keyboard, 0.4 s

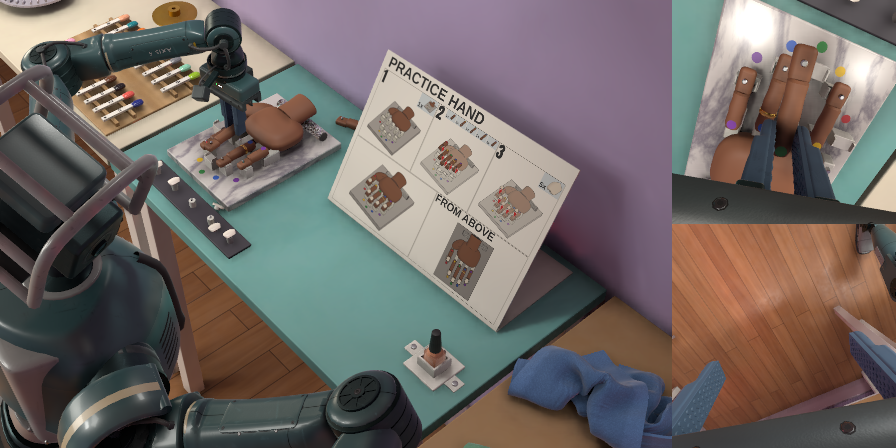R -110 1095 305, 0 100 0, -41 0 91, 110. L -222 1165 1401, -1 100 0, -74 -1 67, 16. Base. Camera 2045, -2 72 70, 100 3 0

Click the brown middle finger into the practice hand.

L> a5 f20 w11 e6 x8
